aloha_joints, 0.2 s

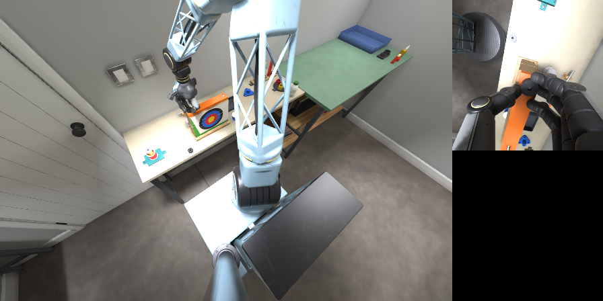R joints 30 20 30 118 -14 44 -3, 609 -38 256, 3 1 -100, 98 20 3, 27, tips 0 -22 174, 30 14 175, 0 28 178, -30 9 174. Torso joints 680. Base. Camera -7 164 864, 40 -29 -87, -59 -81 0
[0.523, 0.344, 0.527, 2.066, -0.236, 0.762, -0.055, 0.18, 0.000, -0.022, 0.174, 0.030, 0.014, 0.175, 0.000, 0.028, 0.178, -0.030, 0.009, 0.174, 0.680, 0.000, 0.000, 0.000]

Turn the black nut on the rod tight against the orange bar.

[0.436, 0.329, 0.432, 2.068, -0.202, 0.755, 0.294, 0.08, 0.000, -0.006, 0.168, 0.030, 0.013, 0.175, 0.000, 0.010, 0.173, -0.030, 0.010, 0.175, 0.680, 0.000, 0.000, 0.000]
